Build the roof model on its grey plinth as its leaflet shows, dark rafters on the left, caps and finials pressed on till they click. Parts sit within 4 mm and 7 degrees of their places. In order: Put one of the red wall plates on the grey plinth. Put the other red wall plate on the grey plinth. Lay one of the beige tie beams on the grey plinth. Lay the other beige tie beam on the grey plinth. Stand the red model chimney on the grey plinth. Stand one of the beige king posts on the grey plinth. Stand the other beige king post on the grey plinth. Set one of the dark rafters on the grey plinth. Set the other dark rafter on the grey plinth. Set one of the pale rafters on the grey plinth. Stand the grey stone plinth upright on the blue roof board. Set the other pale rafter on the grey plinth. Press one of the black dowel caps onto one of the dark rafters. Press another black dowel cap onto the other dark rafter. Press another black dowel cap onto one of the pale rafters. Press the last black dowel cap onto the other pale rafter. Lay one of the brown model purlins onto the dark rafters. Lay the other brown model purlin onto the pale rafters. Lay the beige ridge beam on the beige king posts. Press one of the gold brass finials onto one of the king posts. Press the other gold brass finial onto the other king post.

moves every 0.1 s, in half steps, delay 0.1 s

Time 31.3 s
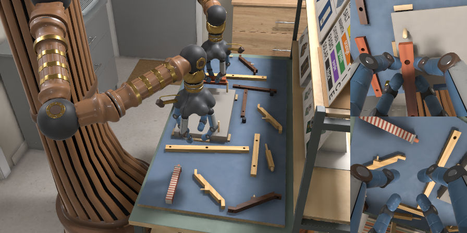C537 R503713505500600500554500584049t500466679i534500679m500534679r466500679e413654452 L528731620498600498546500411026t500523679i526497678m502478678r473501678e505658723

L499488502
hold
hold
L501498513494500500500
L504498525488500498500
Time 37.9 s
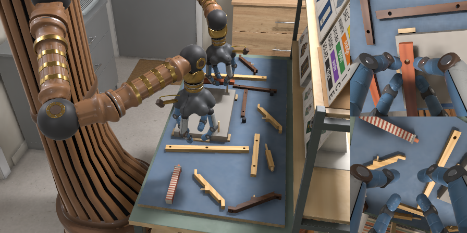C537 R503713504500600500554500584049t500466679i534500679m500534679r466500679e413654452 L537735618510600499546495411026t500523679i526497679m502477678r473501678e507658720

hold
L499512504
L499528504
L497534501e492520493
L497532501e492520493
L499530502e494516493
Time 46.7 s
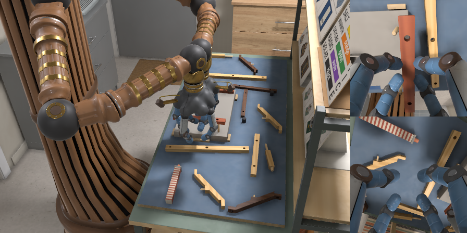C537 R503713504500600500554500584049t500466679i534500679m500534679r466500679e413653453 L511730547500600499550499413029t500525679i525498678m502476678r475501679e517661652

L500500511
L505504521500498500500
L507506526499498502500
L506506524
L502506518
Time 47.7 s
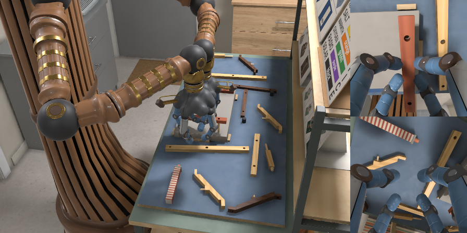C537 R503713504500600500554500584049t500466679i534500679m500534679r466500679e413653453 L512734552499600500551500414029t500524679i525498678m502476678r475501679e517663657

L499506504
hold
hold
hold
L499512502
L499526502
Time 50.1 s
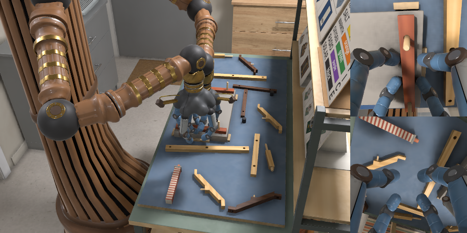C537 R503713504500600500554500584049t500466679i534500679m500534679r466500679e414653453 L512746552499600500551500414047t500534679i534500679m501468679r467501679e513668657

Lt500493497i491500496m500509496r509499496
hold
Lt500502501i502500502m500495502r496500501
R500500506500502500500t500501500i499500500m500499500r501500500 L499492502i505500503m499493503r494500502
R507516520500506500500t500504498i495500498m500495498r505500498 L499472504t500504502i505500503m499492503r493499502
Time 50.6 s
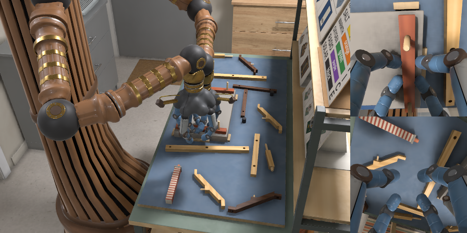C537 R504714505500600500554500584048t500466679i534500679m500534679r466500679e414654453 L512746552499600500551500414042t500531678i531500678m500470678r470500678e514668657

R518534539500510500500t500501500i499500500m500498500r501500500 L501450509500496500500t500501501i502500501m500497501r497500501
R527556564500520500500 L511434532500482500500m500499500
R534572581500528500500t500499501m500501501r499500501 L521432557500464500500m500501500r501500500
R538576587498528499500 L531450578499448502500e503504567
R536570580498526499500 L532474587501438503500e492516572
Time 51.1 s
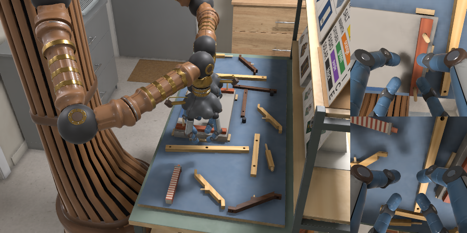C537 R512730521499600500569500572045t500467679i532500679m500532679r468500679e426666463 L517731563500600499570499429046t500532679i533500679m500467679r467500679e516666668

R526554561500520500500 L530488586502434501500
R515536540501512498500 L528494579502434501500
R506516519 L528496574502434501500
L526498572504434501500e485510556
L525498571504434501500e494494555
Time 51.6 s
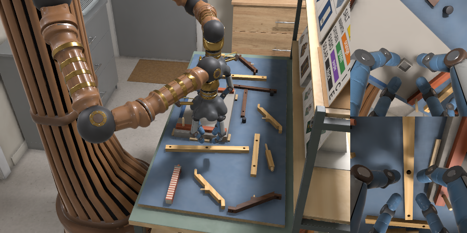C537 R516739530499600500576501565045t500467679i532500679m500532679r468500679e431673470 L524729582499600499597500477045t500532679i533500679m500467679r467500679e510673683

L527500570502434501500e489498553
L526500567502436501500e492492555
L524500567502436501500e488496549
L525498565502436501500e488494549
L523498564500434500500e488490549
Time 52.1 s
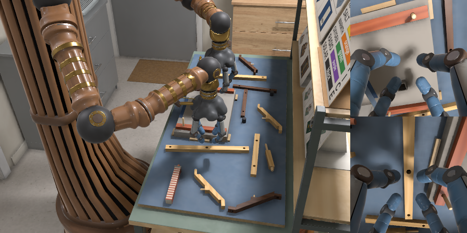C537 R516738530500600500576500565045t500467679i532500679m500532679r468500679e431672470 L532729602499600499590501544045t500532679i533500679m500467679r467500679e506672702

L525498565500434500500e481502544
L525500565502436501500e482500542
L523500564502436501500e486492542
L525500565502436501500e479500539
L524502567500436500500e470512536
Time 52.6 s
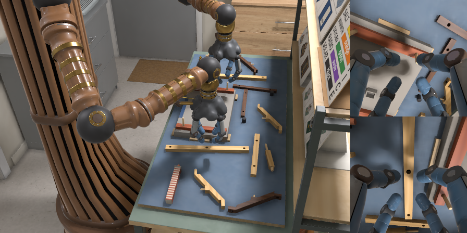C537 R516738530500600500576500565045t500467679i532500679m500532679r468500679e431673470 L540729619500600500547501588045t500532679i533500679m500467679r467500679e500672715

L525504569500436500500e478496541
L527508570502436501500e479494539
L528510573502436501500e469510531
L528514574500436500500e459524525
L529518577500436500500e457526522
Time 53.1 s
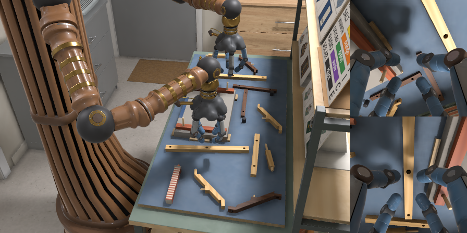C537 R516738530500600500576500565045t500467679i532500679m500532679r468500679e431672470 L547732639500600499487501599045t500532679i533500679m500467679r467500679e490675725

L530522580500438500500
L529526577503446499500
L522522560503460499500
L516516542503474499500
L506508519501488498500
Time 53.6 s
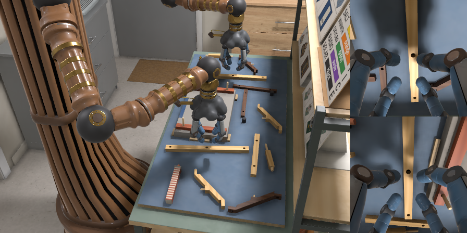C537 R516738531500600500576500565045t500467679i532500679m500532679r468500679e431672470 L554738656499600499445500584045t500532679i533500679m500467679r467500679e481681729

L500502506501496498500
hold
hold
hold
hold
L498498499
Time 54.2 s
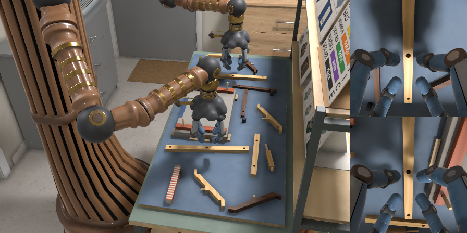C537 R516738531500600500576500565045t500467679i532500679m500532679r468500679e431672470 L555739657500600500444500583045t500532679i533500679m500467679r467500679e480681729

R500500500 L499498497
hold
hold
hold
R496518499
R496540499e500508506
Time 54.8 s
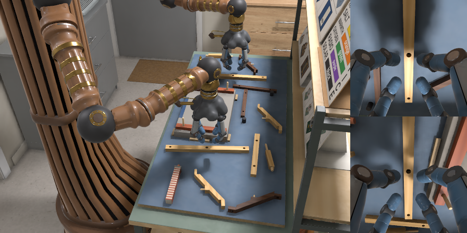C537 R516740530500600500576500565045t500467679i532500679m500532679r468500679e431673470 L555739657500600500444500583045t500532679i533500679m500467679r467500679e480681729

R497554501
R497558501
R497548501
R496532499
R496514499
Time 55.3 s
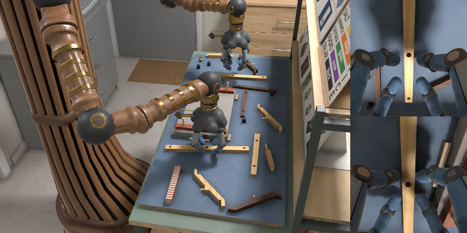C537 R516753530499600500576500565045t500467679i532500679m500532679r468500679e429677473 L555739657500600500444500583045t500532679i533500679m500467679r467500679e480681729

hold
hold
Rt500503500i497500500m500497500r503500500
Rt500505500i495500500m500495500r505500500
Rt500506500
Rt500505500i495500500m500495500r506500500
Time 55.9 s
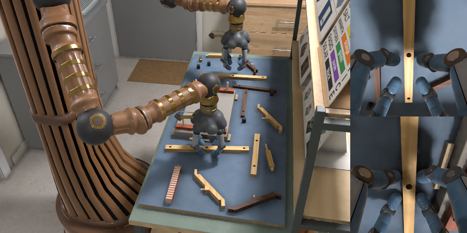C537 R516754530500600500576500565039t500471679i530500679m500530679r469500679e429677473 L555739657500600500444500583045t500532679i533500679m500467679r467500679e480681729

Rt500505500i495500500m500498500r507500499
Rt500500499i500500499m500500499r507500499
Ri500500499m500500499r508500499
Rt500504498i495499498m500495498r503500498
Rt500508498i490499497m499491497r507500497
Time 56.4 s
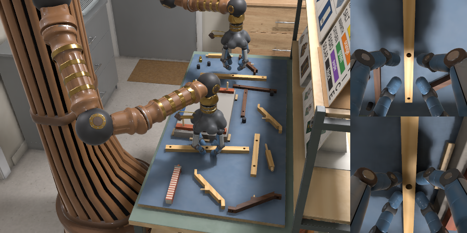C537 R516753530500600500576500565036t500473679i528501679m501528679r474500680e429677472 L555739657500600500444500583045t500532679i533500679m500467679r467500679e480681729

Rt500509498i488499496m499489496r510500495
Rt500508497r510501495
R499500502500502500500
Ri491497496r507503497
Ri491496496m497492497r506503498 L497498501
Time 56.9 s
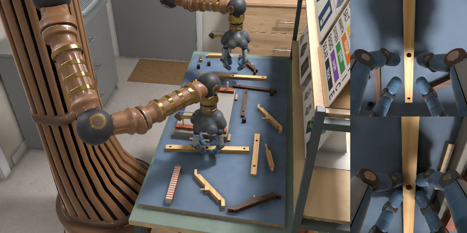C537 R516754530500600500577501564030t500476679i525503679m502525678r477498678e429677473 L555739657500600500444500583045t500532679i533500679m500467679r467500679e480681729

R497500501
R497496501
R497474501i490495496m496491496r506504497
R501446503500498500500
R508420518499480502500
R516406536499460502500i490494495r505505497e564444488
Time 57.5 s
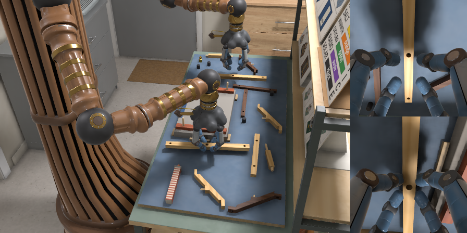C537 R516746531500600500575500566030t500476679i525503679m502525679r476498678e433673471 L555739657500600500444500583045t500532679i533500679m500467679r467500679e480681729

R526418557500446500500e580442498
R533442572500438500500e589450514
R534466581502434501500e590458527
R534480581502434501500
R534490579500434500500i491493495m496491496
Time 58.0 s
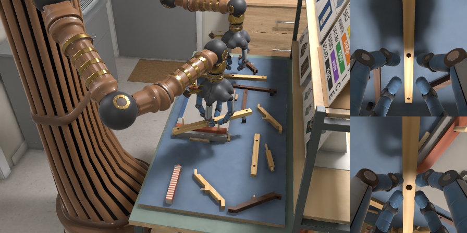C537 R524730547499600499535501594030t500476679i525503679m501525679r476498678e450662473 L555739657500600500444500583045t500532679i533500679m500467679r467500679e480681729

R534494579501434498500
R536496580503436499500
R535496584503436499500
R538492587501440498500e572468563
R535492584501446498500e567468566
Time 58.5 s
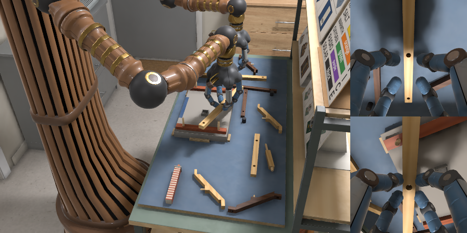C537 R535729571499600499468500595030t500476679i525502678m501525678r476498678e475652490 L555739657500600500444500583045t500532679i533500679m500467679r467500679e480681729

R526502561501462498500
R513514535501480498500
R502510511503492499500
R498502499t500508496i491493496m495491496
hold
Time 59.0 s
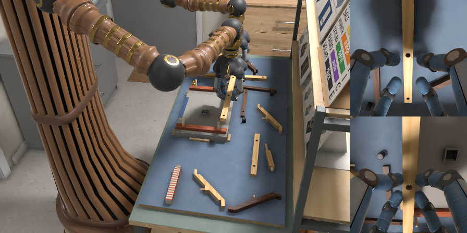C537 R540730584499600499445500584030t500476679i525502678m501525678r476498678e482650498 L555739657500600500444500583045t500532679i533500679m500467679r467500679e480681729

hold
R484502503501500498500
R475506504501498498500
R473508503
R476506502
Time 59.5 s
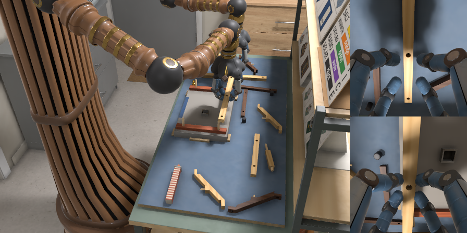C537 R537731584501600500445500583030t500476679i525502679m501525679r476498678e480652497 L555739657500600500444500583045t500532679i533500679m500467679r467500679e480681729

R485506501
R494506498
R499504497
R499504497
R496506499
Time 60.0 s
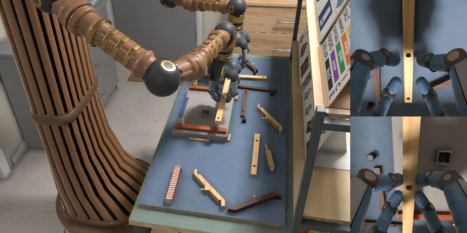C537 R535733584500600500445500583030t500476679i525502679m501525679r476498678e479653496 L555739657500600500444500583045t500532679i533500679m500467679r467500679e480681729

R496508499
hold
hold
hold
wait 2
R497498497
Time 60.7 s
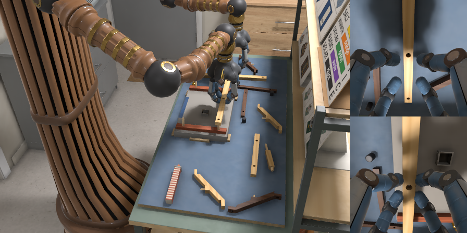C537 R535735584500600500445500583030t500476679i525502679m501525679r476498678e479654497 L555739657500600500444500583045t500532679i533500679m500467679r467500679e480681729

hold
hold
hold
R498512499
R498528499
R496534499
